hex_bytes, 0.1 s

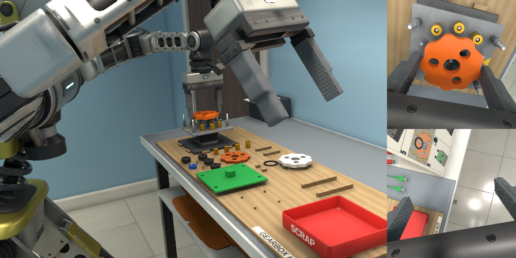R 108 90 403, 40 83 -38, -68 0 -73, 110. L 11 268 1139, -1 100 0, -93 -1 -36, 78. Base. Camera 378, -2 27 96, 100 8 0

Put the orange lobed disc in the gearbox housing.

8008008008008008000008017FF813800800800611800800800
